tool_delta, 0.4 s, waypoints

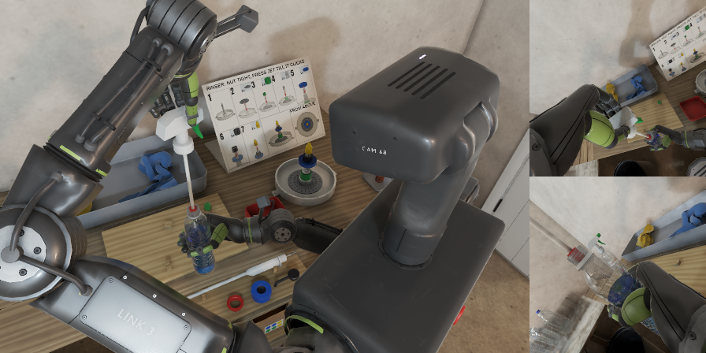R -169 711 523, -74 13 -66, -67 1 74, 14, tips 15 27 122, 21 60 124, 4 52 124, -12 60 120, -28 89 109. L -134 372 550, 4 100 4, 57 1 -82, 22, tips 19 -27 124, 22 -65 126, 4 -63 125, -12 -61 121, -27 -60 109. Base. Camera 1694, 1 68 73, 100 -1 0

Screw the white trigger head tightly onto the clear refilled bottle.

R488499502500500500486t503525493i500488496m501493497r500497499l500501499 L496496559502500460485t500469488i499520493m500508497r500504498l501500500 B500500500
